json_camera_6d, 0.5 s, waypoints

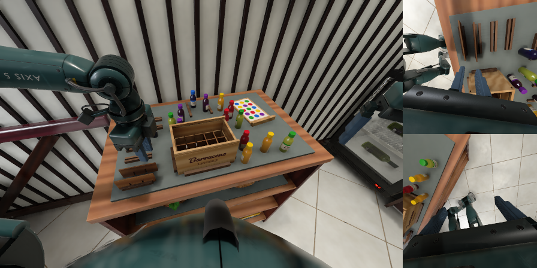R 361 29 305, 0 71 71, 87 35 -35, 110. L -150 50 411, 0 70 71, 10 -71 70, 24. Base. Head 5 45. Camera 467, 0 -71 -71
{"right": {"position": [0.361, 0.029, 0.305], "rotation": [0.496, -0.615, 0.614, 0.868, 0.350, -0.351], "gripper": 0.110}, "left": {"position": [-0.150, 0.050, 0.411], "rotation": [-0.995, -0.068, 0.074, 0.100, -0.707, 0.700], "gripper": 0.024}, "base": [0.000, 0.000, 0.000], "head": [0.087, 0.786]}

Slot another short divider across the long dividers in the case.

{"right": {"position": [0.361, 0.029, 0.305], "rotation": [0.496, -0.615, 0.614, 0.868, 0.349, -0.352], "gripper": 0.110}, "left": {"position": [-0.193, 0.079, 0.405], "rotation": [-0.979, 0.142, -0.144, -0.202, -0.693, 0.692], "gripper": 0.024}, "base": [0.000, 0.000, 0.000], "head": [0.085, 0.786]}
